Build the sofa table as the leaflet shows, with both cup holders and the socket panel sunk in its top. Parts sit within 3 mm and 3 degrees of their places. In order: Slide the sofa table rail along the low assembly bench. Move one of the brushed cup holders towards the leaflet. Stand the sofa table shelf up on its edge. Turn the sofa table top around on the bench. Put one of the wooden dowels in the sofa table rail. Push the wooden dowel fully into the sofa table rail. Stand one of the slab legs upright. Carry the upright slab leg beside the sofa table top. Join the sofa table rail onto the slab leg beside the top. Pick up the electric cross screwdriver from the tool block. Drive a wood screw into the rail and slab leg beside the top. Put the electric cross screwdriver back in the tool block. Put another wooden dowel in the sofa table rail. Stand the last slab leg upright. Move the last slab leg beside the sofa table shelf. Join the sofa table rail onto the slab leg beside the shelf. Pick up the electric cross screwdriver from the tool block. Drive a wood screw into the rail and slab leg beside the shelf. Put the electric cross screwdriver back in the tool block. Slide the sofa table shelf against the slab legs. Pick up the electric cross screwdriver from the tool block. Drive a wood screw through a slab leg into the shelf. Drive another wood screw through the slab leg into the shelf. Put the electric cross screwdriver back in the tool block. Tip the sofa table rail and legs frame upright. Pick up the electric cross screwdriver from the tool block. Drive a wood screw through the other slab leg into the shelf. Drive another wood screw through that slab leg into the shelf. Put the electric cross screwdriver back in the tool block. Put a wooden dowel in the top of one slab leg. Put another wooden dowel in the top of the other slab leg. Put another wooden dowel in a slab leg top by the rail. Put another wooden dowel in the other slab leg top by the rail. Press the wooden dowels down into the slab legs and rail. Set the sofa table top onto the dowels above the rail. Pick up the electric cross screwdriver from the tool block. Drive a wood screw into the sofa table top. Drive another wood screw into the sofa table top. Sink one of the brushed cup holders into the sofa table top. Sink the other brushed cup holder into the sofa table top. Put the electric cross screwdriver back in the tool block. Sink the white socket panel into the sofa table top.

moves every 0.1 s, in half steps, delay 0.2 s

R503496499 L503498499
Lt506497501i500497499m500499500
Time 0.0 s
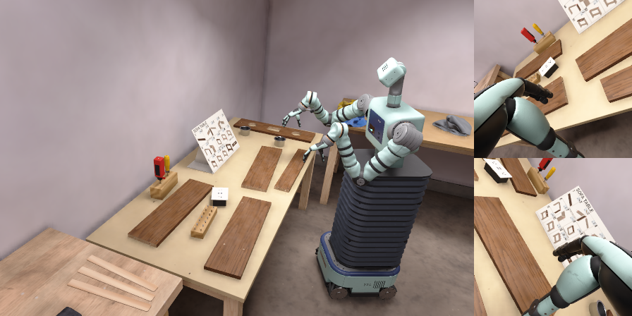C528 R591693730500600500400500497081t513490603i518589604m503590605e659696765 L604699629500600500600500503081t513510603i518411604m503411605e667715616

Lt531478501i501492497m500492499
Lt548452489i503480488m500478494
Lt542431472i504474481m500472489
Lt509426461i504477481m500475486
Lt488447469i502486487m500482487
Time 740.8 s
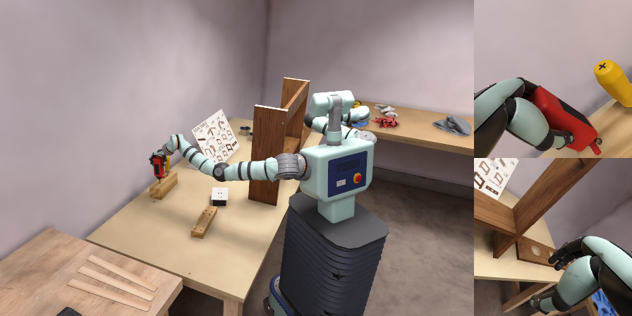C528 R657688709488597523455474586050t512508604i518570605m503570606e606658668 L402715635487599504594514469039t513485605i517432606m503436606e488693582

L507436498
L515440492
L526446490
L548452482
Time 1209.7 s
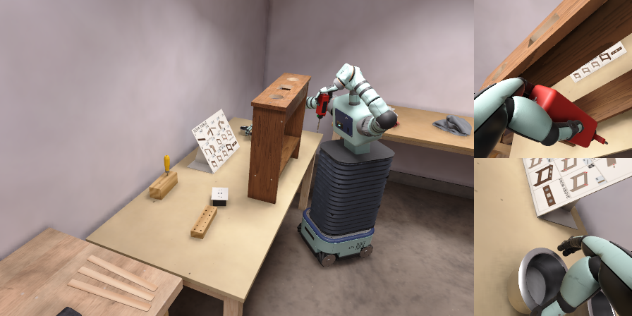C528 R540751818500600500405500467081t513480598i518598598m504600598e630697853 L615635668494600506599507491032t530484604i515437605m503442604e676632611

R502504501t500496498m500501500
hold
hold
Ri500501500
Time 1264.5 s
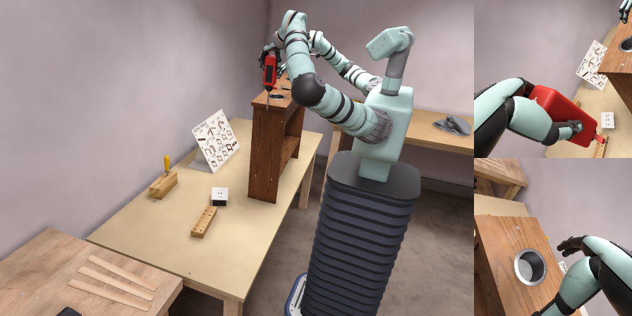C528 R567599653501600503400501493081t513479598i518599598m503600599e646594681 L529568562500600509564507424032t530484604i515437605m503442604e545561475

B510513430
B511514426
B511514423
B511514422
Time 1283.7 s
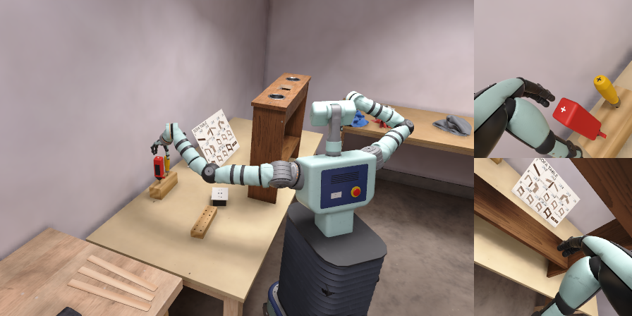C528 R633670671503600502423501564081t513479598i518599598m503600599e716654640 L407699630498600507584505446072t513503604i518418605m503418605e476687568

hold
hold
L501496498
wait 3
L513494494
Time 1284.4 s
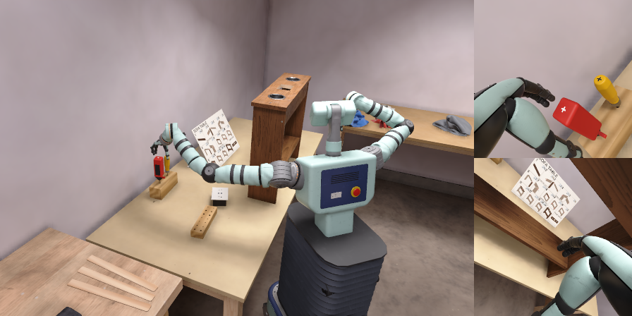C528 R633670671503600502423501564081t513479598i518599598m503600599e716654640 L407699630499600507584505446072t513503604i518418605m503418605e476686568

L525490489
L541490484500498500500
L556494482
L572500479499498497500
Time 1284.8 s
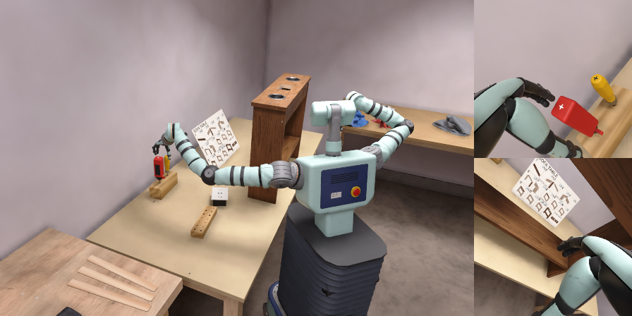C528 R633670671503600502423501564081t513479598i518599598m503600599e716654640 L410699629498600507584505446072t513503604i518418605m503418605e476688566

L586506480
L594518482497496497500
L597528485497494497500
L596536489497496497500
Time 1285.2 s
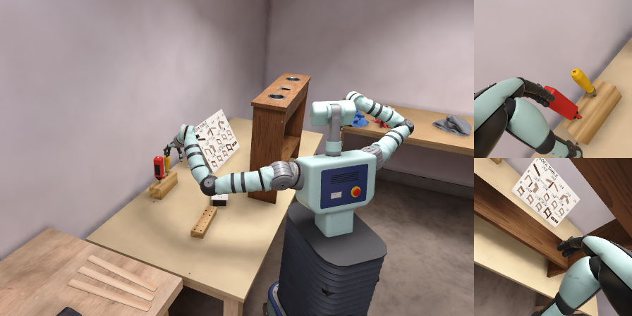C528 R633670671503600502423501564081t513479598i518599598m503600599e716654640 L427700625498600506585505448072t513503604i518418605m503418605e476694554

L595540491497496497500
R501498498 L592544494497496497500
L590548495497496497500
L590552495497496497500
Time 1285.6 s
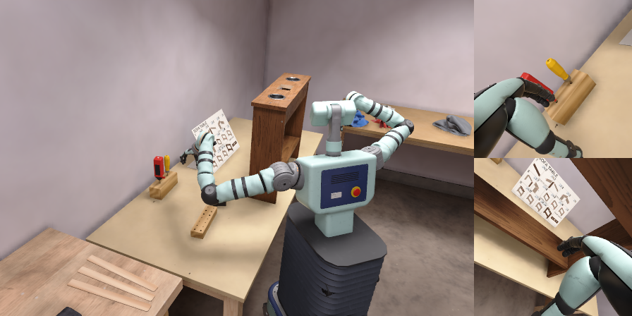C528 R633670671503600501423501564081t513479598i518599598m503600599e716654640 L448709623498600504587504451072t513503604i518418605m503418605e477699544

L589554497497496497500e505512497
L587554499497496497500e504516506
L581552497
L570544497497498497500
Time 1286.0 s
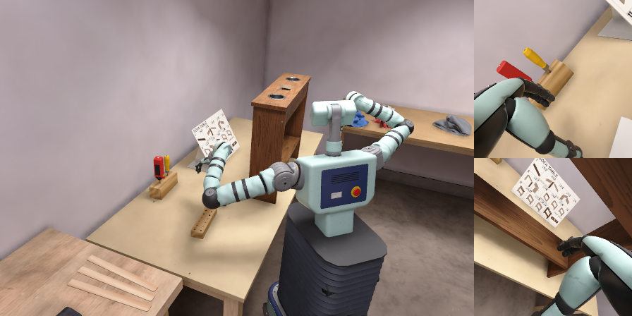C528 R633670671503600502423501564081t513479598i518599598m503600599e716654640 L468721623498600502589502454072t513503604i518418605m503418605e479701540

L558534498
L540522498499498497500
L526514498
L513506498
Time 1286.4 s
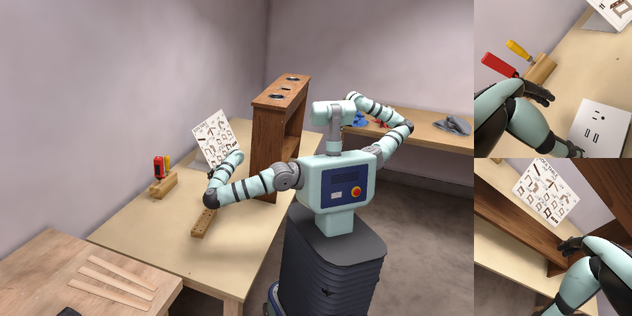C528 R633670671503600502423501564081t513479598i518599598m503600599e716654640 L482731622499600500590501456072t513503604i518418605m503418605e479703542

hold
hold
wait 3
L498498499
hold
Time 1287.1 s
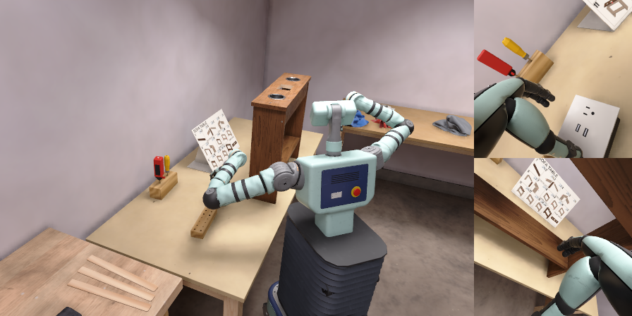C528 R633670671503600502423501564081t513479598i518599598m503600599e716654640 L484732622500600500590500456072t513503604i518418605m503418605e479703543

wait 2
Lt500501500i500498499
Lt500507499i500491497m500495499
Lt498518494i500481492m500485495
Lt500523488i500476487m500480492
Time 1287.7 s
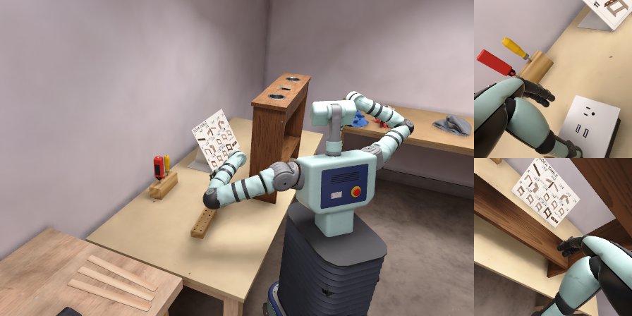C528 R633670671503600502423501564081t513479598i518599598m503600599e716654640 L484733622500600500590500456073t513503604i518418605m503418605e479704543

Lt500520486i500481487m500481490
Lt499511491i500489492m500484490
Lt500505494
hold
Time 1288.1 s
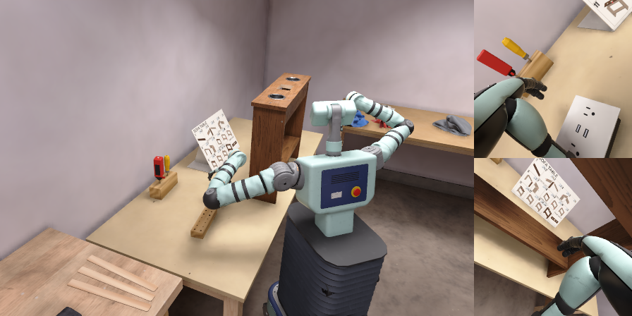C528 R633670671503600502423501564081t513479598i518599598m503600599e716654640 L484733622500600500590500456081t513526595i518394593m503399598e479704543

hold
R501496498 L501498498
R501490496
R503484497e500490500 L501498498e508506501
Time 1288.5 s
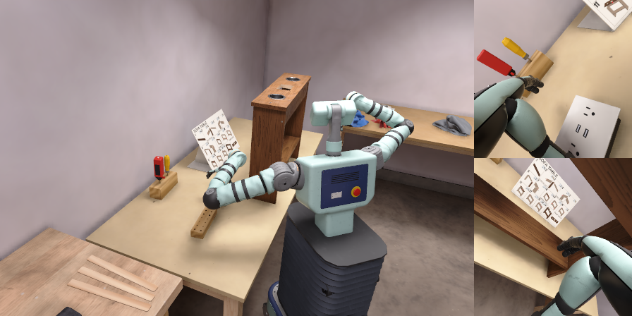C528 R633670671503600502423501564081t513479598i518599598m503600599e716654640 L484733622500600500590500456081t513531589i518390590m503389591e479704543

R503480497e501482496 L501498498e513506500
R501476496e499476496 Le513500498
R501474496e499476497 Le513498498
R501468498e499470496 L501500498e516494497
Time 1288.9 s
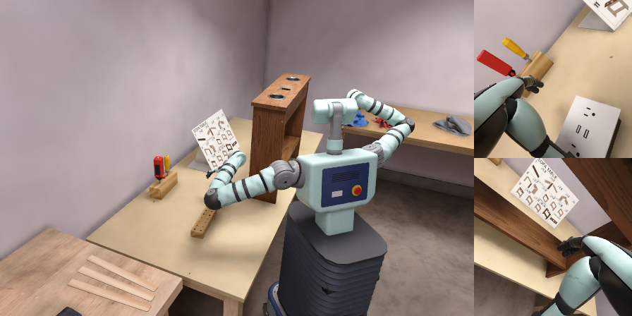C528 R633667670503600502423501564081t513479598i518599598m503600599e716651639 L484733622500600500590500456081t513531589i518390590m503389591e480704542

R501466498e499466496 Le518490495
R501462496502500501500e499464496 Le519486494
R501460498e498462493 Le519482494
R501458498e497460495 Le518480495
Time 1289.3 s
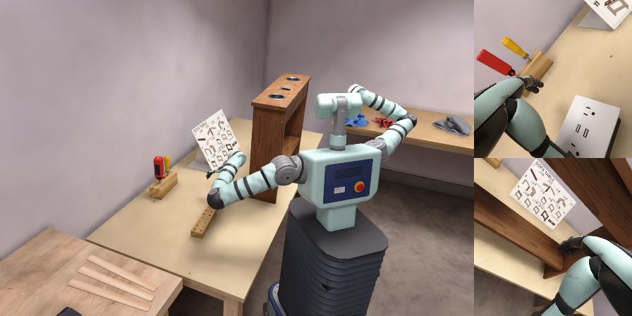C528 R633659670503600502423501564081t513479598i518599598m503600599e716644638 L484733622500600500590500456081t513531589i518390590m503389591e484702541

R501458498e497460495 Le516478495
R500458500e497460495 Le516476495
R500456500e497460497 Le516476497
R501456498e497460495 Le514474496
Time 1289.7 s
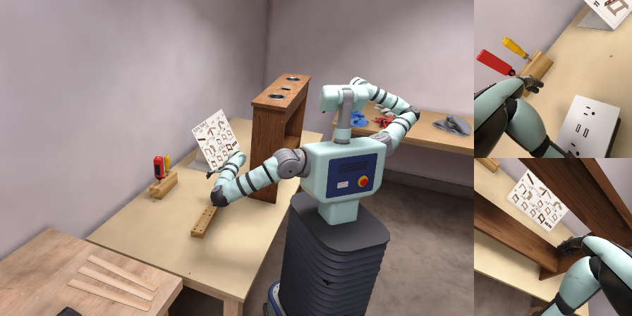C528 R633650670502600502424500564081t513479598i518599598m503600599e716635636 L484733622500600500590500456081t513531589i518390590m503389591e487697539

R503458499500500500500e497460495 L503496499e513474498
R503460499e497462495 Le513474498
R501464498e497464497 Le513474498
R501466498e497464497 Le513472498
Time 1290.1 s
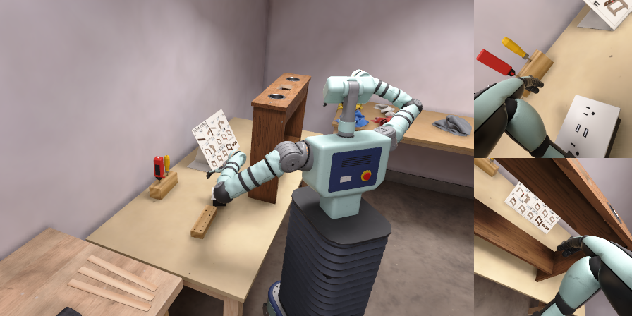C528 R633641670502600502423501564081t513479598i518599598m503600599e715626635 L484733622500600500590500456081t513531589i518390590m503389591e491692538

R501468498e499466496 L501496498e513474500
R501474498e499470497 Le510478501
R500478500e498478499 Le506484500
R500482500500500500500e498484499 Le504488501
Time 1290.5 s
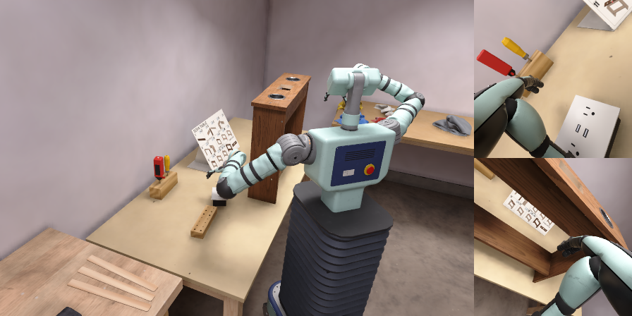C528 R633634670502600502423501564081t513479598i518599598m503600599e715617633 L484733622500600500590500456081t513531589i518390590m503389591e493686538

R501486498e498488499 L500496500
R501490498 L500494500
R501494498500500500500
hold
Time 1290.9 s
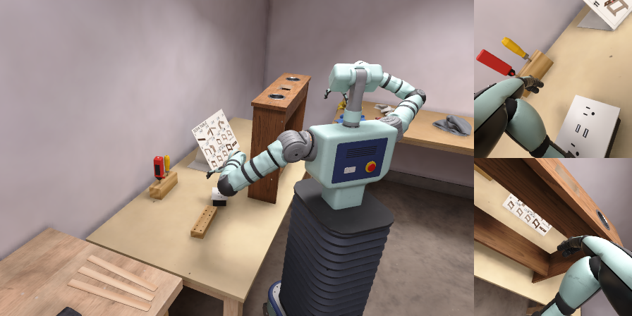C528 R633631671502600502423501564081t513479598i518599598m503600599e715613633 L484733622500600500590500456081t513531589i518390590m503389591e495683538

hold
L501498498500494500500t500498502i500504503m500503502
L501502498500488500500t500495505i500507505m500506504
L501508498502480501500
L499514497502472501500i500505504m500505504
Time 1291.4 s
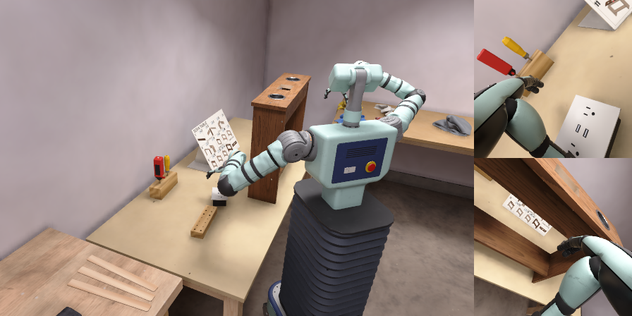C528 R633631671503600501423501564081t513479598i518599598m503600599e715613633 L484733622500600500591500458081t513531589i518390591m503390591e495683538

L499516497500468500500t500498502i500503503m500504504
L501516498499466502500
L501518498499468502500t500498502
L499520497500472500500t500499501i500502501
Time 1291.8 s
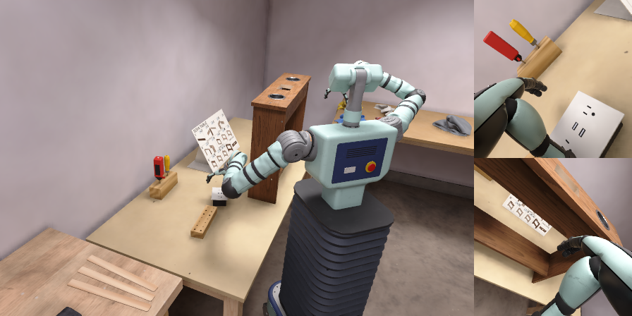C528 R633631671503600502423501564081t513479598i518599598m503600599e715613633 L484736622500600500596500473081t513526594i518397596m503396596e500688542

L501524498500478500500t500496502i500505502m500503501
L501528498500486500500t500499500i500500499m500501500
L499532497t500499500i500499499e504500508
L501534498m500499499e500496506
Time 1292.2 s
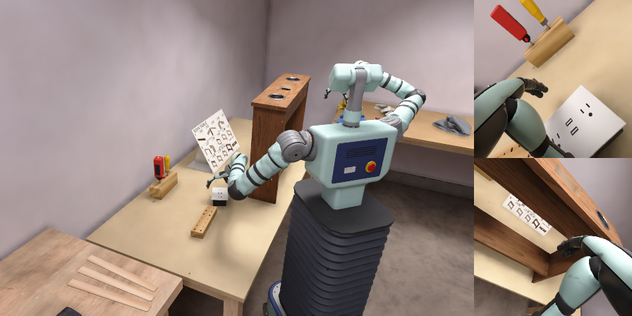C528 R633631671503600502423501564081t513479598i518599598m503600599e715613633 L484742622500600500600500498081t513524596i518400598m503398598e506694546

L501530498i500499500
L501526498502500501500
L501518498
L501508498
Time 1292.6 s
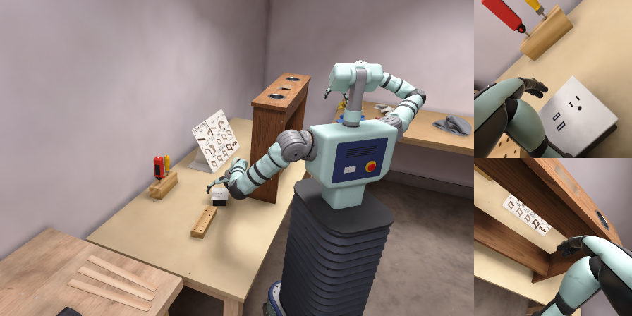C528 R633631671503600502423501564081t513479598i518599598m503600599e715613633 L483750622500600500600500501081t513522596i518399597m503399598e507694548

L500502500
hold
L501496498
hold
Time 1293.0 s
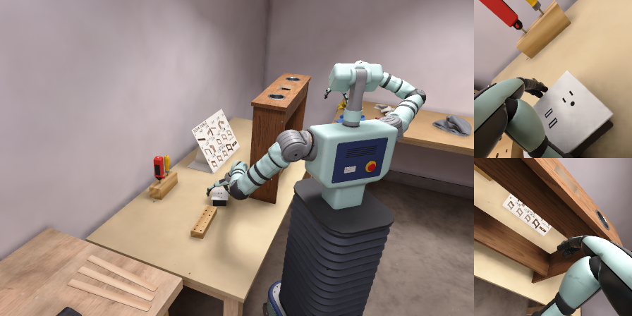C528 R633631671503600501423501564081t513479598i518599598m503600599e715613633 L483753622500600500600500501081t513522596i518399597m503398598e507694548

Lt500498502i500504503m500502502
Lt500495503i500506504m500504503
Li500507504m500504503
Li500507504m500505503
Lt500498501i500506503m500505503
Lt500499501i500506503m500505503
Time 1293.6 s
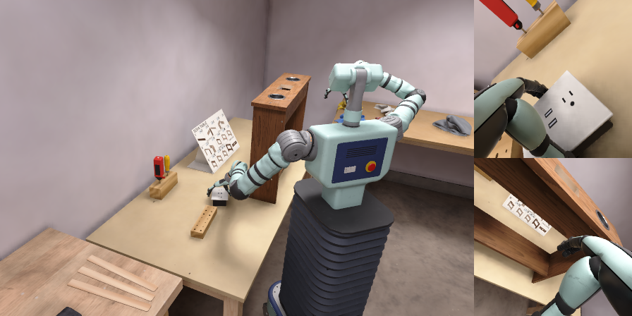C528 R633631671503600502423501564081t513479598i518599598m503600599e715613633 L483753622500600500600500501081t513519598i518404601m503402600e507694548

Lt500499501i500501500m500505502
Lt500498502m500505502
Lm500505502
Lt500500499m500504501
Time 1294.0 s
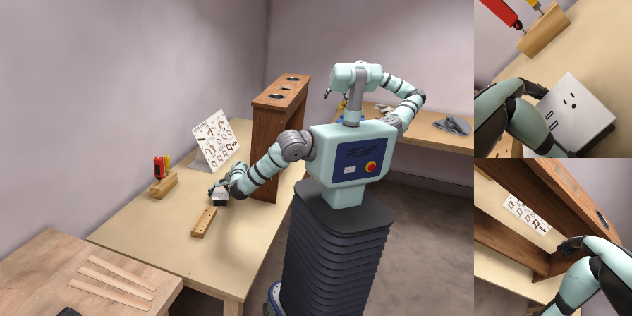C528 R633631671503600502423501564081t513479598i518599598m503600599e715613633 L483753622500600500600500501081t513517600i518408603m503408604e507694548

Lm500505500
Lm500505500
Lm500505500
Lm500505500
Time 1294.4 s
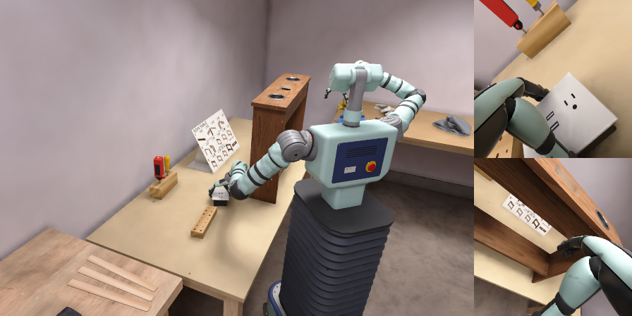C528 R633631671502600502423501564081t513479598i518599598m503600599e715613633 L483753622500600500600500501081t513518599i517409604m503413605e507694548

Lm500505500
Lm500505500
Lm500505500
Lm500505500
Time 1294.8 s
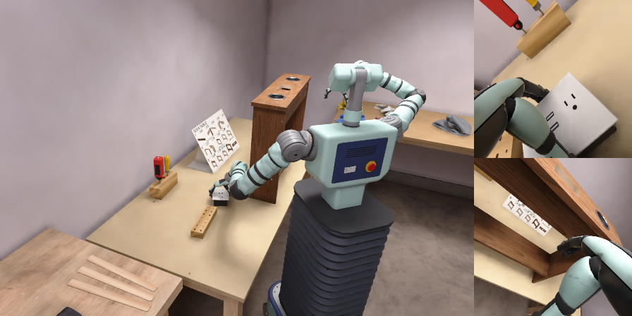C528 R633631671503600502423501564081t513479598i518599598m503600599e715613633 L483753622500600500600500501081t513518599i517410604m504420605e507694548

Lm500505500
Lm500505500
Lm500502500
Lt500493503i500506502
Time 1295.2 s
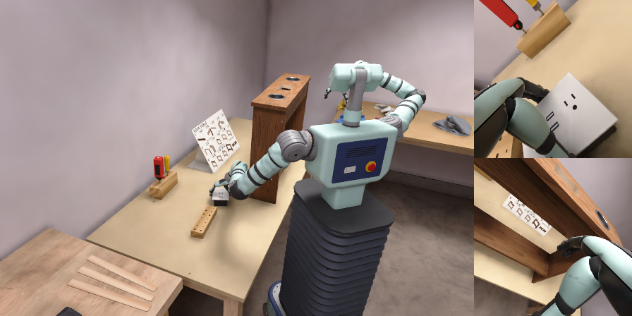C528 R633631671503600502423501564081t513479598i518599598m503600599e715613633 L483753622500600500600500501081t513518599i517410604m504426605e507694548

Lt500485505i500510503m500504500
Lt500480505i500513503m500506499
Lm500507499
Lt500483504
Lt499484503m500508499
hold
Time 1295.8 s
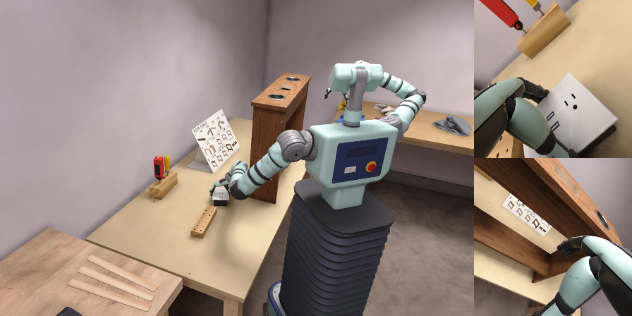C528 R633631671502600502423501564081t513479598i518599598m503600599e715613633 L484753622500600501600500501081t513514601i518411604m504426605e507694548

hold
L499492497
L499480497
L495462496499504502500
L491448495500512500500
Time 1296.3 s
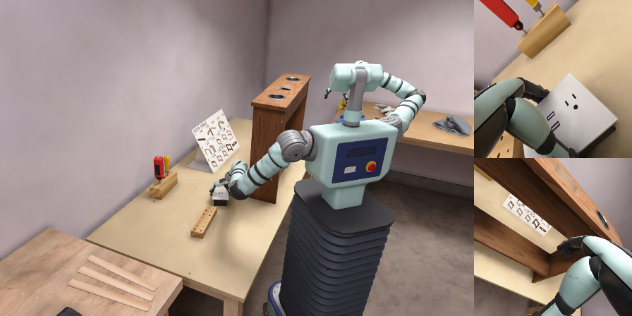C528 R633631671502600501423501564081t513479598i518599598m503600599e715613633 L484752622500600501600500501081t513514601i518411604m503426605e507694548

L486434491500520500500t499486503i499514504e464472476
L478426489500528500500
L475424488500532500500
L475428488498532499500
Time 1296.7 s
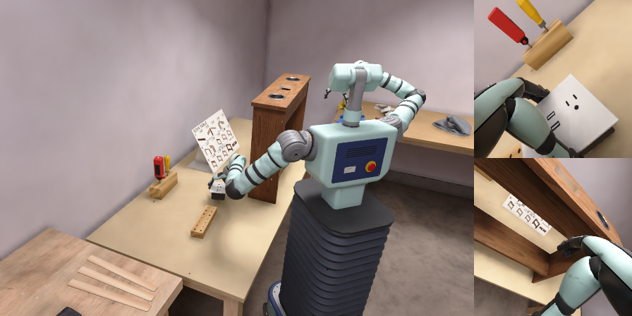C528 R633631671502600501423501564081t513479598i518599598m503600599e715613633 L481740621499600501599501489081t513514601i518412605m503425605e503691544

L480444491498524499500
R503498499 L487462494500516500500
L493478496
L499490497500502500500t497487502m501510499
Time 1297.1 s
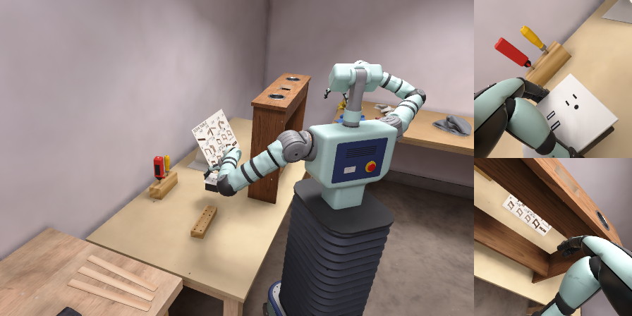C528 R632631671503600502423501564081t513479598i518599598m503600599e715613633 L476727619500600500595500468081t513513602i518412604m503425605e494682537

hold
hold
R501492496 L501492498
R501482496e499486497 L501480498e512500502
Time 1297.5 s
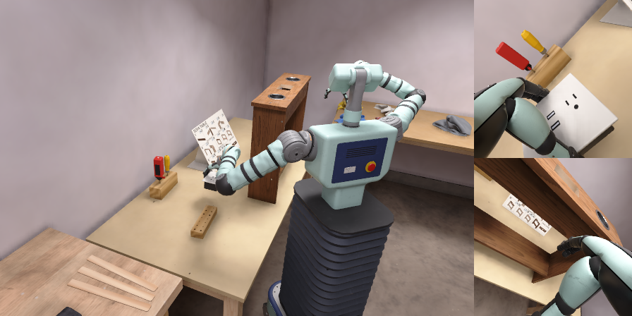C528 R633631671503600501423501564081t513479598i518599598m503600599e715613633 L475726619500600500594500466081t513513602i518411604m504424605e493680535

R503468497e499470496 L501466498e523496501
R504456495e499458496 L501454498e527488502
R504450495e497456497 L503448497e528488503
R501450498e496456499 L503450499e526484504
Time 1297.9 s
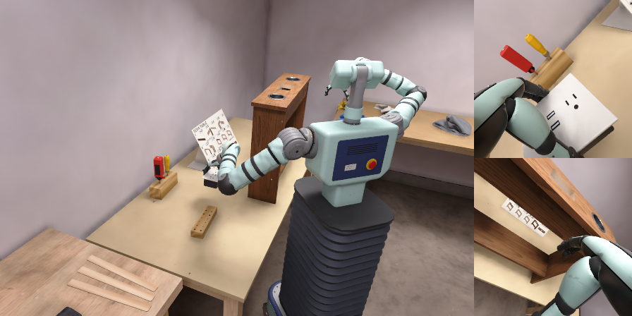C528 R633626671503600502423501564081t513479598i518599598m503600599e715609632 L475720619500600500594500466081t513513602i518411604m504424605e495679535

R500454500e496458499 L503454499t497489502m500511499e523480505
R500458500e499460497 L500456500e522478505
R501460498e499460497 L500458500e522478505
R501462498e501462498 L503460499t498489502i500515504e522478503
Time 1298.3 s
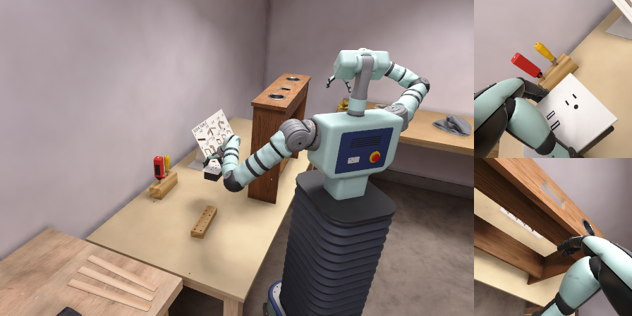C528 R633615670503600501423501564081t513479598i518599598m503600599e714599631 L475710619500600500594500466081t513513602i518411604m504424605e501676536

R503460499e499462497 L503458497e522478505
R503462497e501462498 L501460496e523478505
R501462496e500462500 L501462498e527478507
R501460498e498458499 L501458498e530480510
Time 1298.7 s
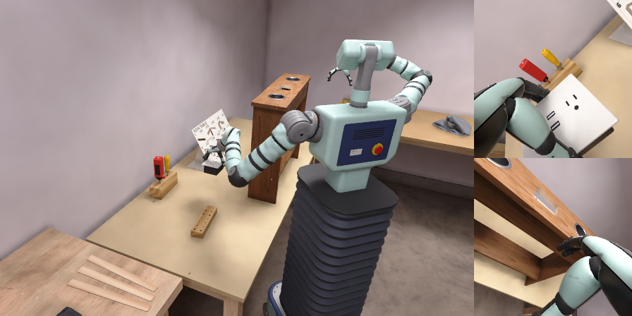C528 R633607671502600501423501564081t513479598i518599598m503600599e714590631 L475701619500600500594500466081t512513602i518411604m504425605e505671537

R500464500e500462500 L503464499e536484512
R503476499e503470499 L503476499e538488512
R503488499 Le534502511
hold
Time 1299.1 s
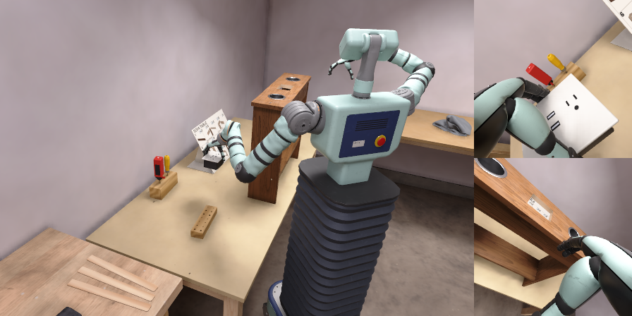C528 R633599671503600502423501564081t513479598i518599598m503600599e714581630 L475694619500600500594500466081t512513602i518411604m504425605e512666539

hold
hold
hold
Lt499489502i498515503
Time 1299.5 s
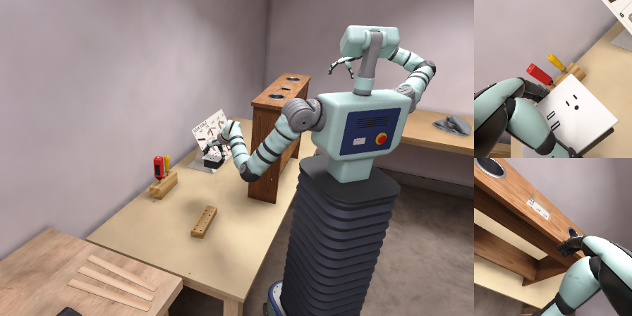C528 R633599671503600501423501564081t513479598i518599598m503600599e714579630 L475694619500600500594500466081t512513602i518411604m504425605e517667540

R501496496 Le471482491
Le440460478
L501494498e429446479
Le429438485
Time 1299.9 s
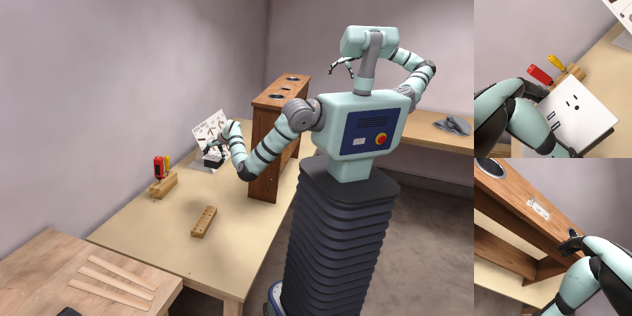C528 R633599671502600502423501564081t513479598i518599598m503600599e714579630 L475693619499600500594501466081t513514602i517411604m503425606e514665539

Lm501509499e434432491
Le438428497
Le452440499
L501494496
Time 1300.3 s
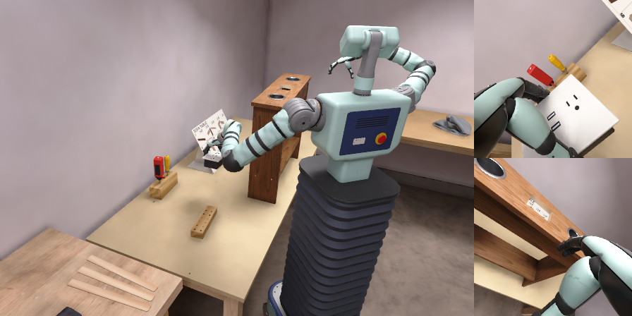C528 R633599671503600502423501564081t513479598i518599598m503600599e714579630 L475693619499600500594501466081t513514602i517411604m504425606e499652536

hold
hold
hold
L499482497500502500500
L496468499500506500500
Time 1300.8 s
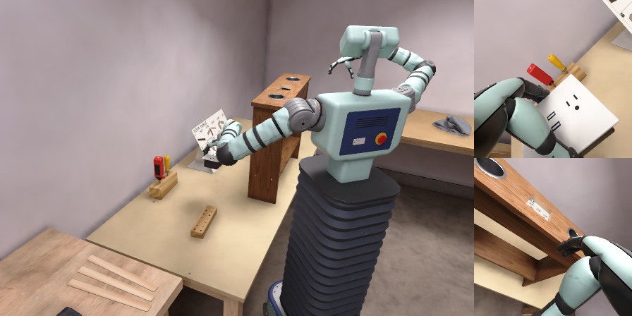C528 R633599671503600502423501564081t513479598i518599598m503600599e714579630 L475693619500600500594500466081t513514602i517411604m504425606e493645535

L494450498500508500500
L492434498501512498500i499516504m500509500
L490414497501516498500
L488398498501518498500e470442490
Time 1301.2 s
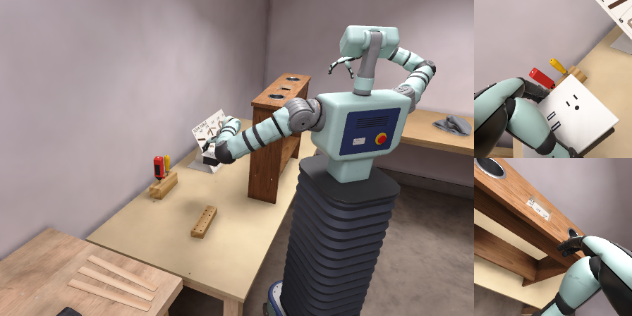C528 R633599671503600502423501564081t513479598i518599598m503600599e714579630 L474687619500600500593500463081t513514602i517411604m504425606e491642535

L488392498501518498500e471436491
L488390498501518498500
L491388501503520499500
L499388504501520498500
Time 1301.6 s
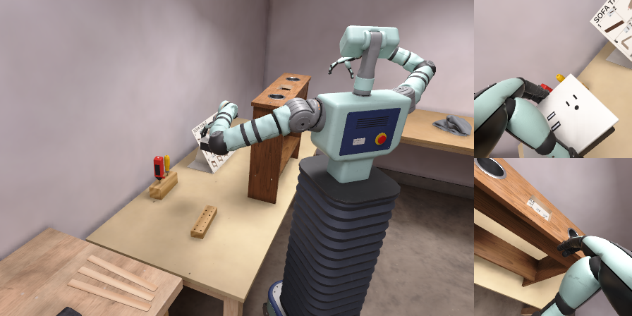C528 R633599671503600501423501564081t513479598i518599598m503600599e714579630 L472667619501600501587499451081t513514602i517412605m503425606e485630532

L506390508501520498500
L511390512501520498500
L517390514501520498500
L520390515501522498500e493454527
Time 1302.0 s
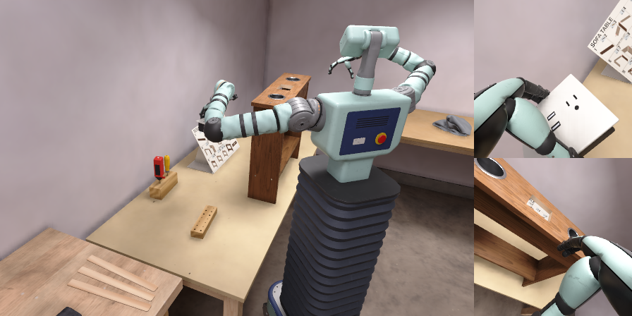C528 R633599671503600502423501564081t513479598i518599598m503600599e714579630 L471643620502600501578499438081t513514602i517412605m503425606e481617532

L526396517503522499500e497462537
L535404522503520499500t497488502i500515503e499468542
L548416528501520498500
L560424534501520498500
